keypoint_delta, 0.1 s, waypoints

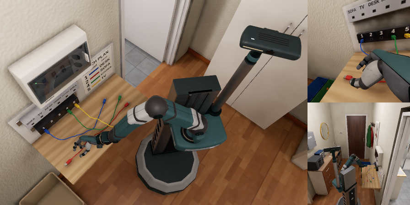R -281 1295 379, -52 59 -62, -77 0 64, 21, tips 15 22 124, 15 72 126, 6 43 74. Base. Camera 1373, 9 87 48, 99 -11 0

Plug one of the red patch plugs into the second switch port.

R505518496489500506493500509t500500500i500500500m500500500
